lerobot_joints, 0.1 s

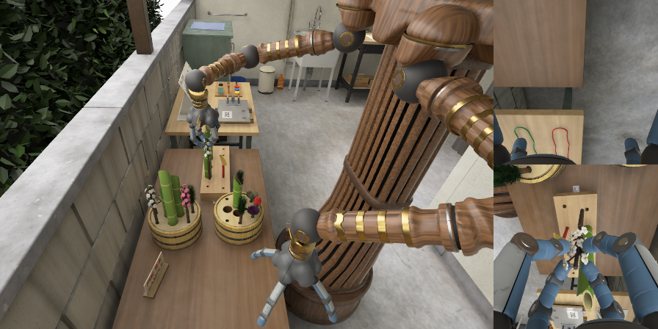R joints 30 72 -87 92 74 -100 113, 678 -101 347, -10 -9 -99, 63 -78 0, 31, tips 0 -25 178, 27 0 178, 0 26 179, -24 0 179. L joints 88 92 -127 120 71 -57 80, 428 518 228, 0 -1 -100, -73 -69 0, 195, tips 0 136 159, 138 0 162, 0 -138 162, -138 0 162. Torso joints 500. Base. Camera 633 910 1004, -11 -78 -62, -99 10 5
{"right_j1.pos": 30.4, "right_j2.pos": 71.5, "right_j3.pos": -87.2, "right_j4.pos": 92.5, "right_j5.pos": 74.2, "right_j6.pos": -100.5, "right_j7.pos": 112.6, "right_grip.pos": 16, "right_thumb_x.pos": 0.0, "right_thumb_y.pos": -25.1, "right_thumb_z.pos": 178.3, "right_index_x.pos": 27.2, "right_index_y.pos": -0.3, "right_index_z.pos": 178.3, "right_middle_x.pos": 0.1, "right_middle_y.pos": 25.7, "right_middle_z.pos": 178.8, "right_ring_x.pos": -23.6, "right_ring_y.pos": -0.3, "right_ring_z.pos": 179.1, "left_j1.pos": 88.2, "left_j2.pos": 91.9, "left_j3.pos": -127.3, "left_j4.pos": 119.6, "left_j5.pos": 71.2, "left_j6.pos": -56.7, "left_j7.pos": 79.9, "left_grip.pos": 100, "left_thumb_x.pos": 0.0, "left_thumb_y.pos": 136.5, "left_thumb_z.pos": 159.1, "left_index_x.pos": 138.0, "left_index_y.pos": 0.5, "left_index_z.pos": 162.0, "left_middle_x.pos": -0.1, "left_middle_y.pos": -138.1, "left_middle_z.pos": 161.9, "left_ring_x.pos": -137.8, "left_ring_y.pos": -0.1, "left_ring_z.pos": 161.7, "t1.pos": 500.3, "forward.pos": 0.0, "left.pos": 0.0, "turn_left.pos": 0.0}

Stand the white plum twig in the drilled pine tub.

{"right_j1.pos": 27.6, "right_j2.pos": 73.2, "right_j3.pos": -86.9, "right_j4.pos": 95.0, "right_j5.pos": 77.9, "right_j6.pos": -101.0, "right_j7.pos": 124.1, "right_grip.pos": 8, "right_thumb_x.pos": 0.0, "right_thumb_y.pos": -22.7, "right_thumb_z.pos": 177.3, "right_index_x.pos": 22.5, "right_index_y.pos": -0.1, "right_index_z.pos": 176.2, "right_middle_x.pos": -0.4, "right_middle_y.pos": 20.1, "right_middle_z.pos": 175.9, "right_ring_x.pos": -17.4, "right_ring_y.pos": -0.3, "right_ring_z.pos": 176.1, "left_j1.pos": 88.2, "left_j2.pos": 91.9, "left_j3.pos": -127.3, "left_j4.pos": 119.6, "left_j5.pos": 71.3, "left_j6.pos": -56.7, "left_j7.pos": 79.8, "left_grip.pos": 100, "left_thumb_x.pos": 0.0, "left_thumb_y.pos": 136.4, "left_thumb_z.pos": 159.1, "left_index_x.pos": 137.9, "left_index_y.pos": 0.5, "left_index_z.pos": 162.1, "left_middle_x.pos": -0.1, "left_middle_y.pos": -138.0, "left_middle_z.pos": 162.0, "left_ring_x.pos": -137.3, "left_ring_y.pos": -0.3, "left_ring_z.pos": 161.5, "t1.pos": 500.2, "forward.pos": -0.1, "left.pos": -0.1, "turn_left.pos": 0.0}
